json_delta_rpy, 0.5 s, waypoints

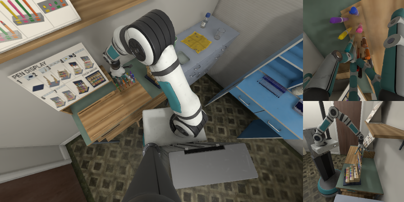R 500 378 1008, 11 6 -99, -72 69 -4, 13, tips 0 -14 146, 108 -35 133, 9 12 147, -9 12 147, -113 -36 129. Base. Camera -2 183 1705, 36 -4 -93, -11 -99 0

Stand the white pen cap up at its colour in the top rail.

{"arm": {"position": {"x": 0.0, "y": 0.1, "z": 0.0}, "grip": 0.00, "thumb": {"thumb_x": 0.0, "thumb_y": 6.6, "thumb_z": -2.2}, "index": {"index_x": 3.8, "index_y": -0.9, "index_z": -3.3}, "middle": {"middle_x": -4.0, "middle_y": -5.3, "middle_z": -2.2}, "ring": {"ring_x": 4.5, "ring_y": -5.4, "ring_z": -2.0}, "little": {"little_x": 2.5, "little_y": 0.5, "little_z": 2.5}}, "base": {"forward": 0.0, "left": 0.1, "turn_left": 0.0}}
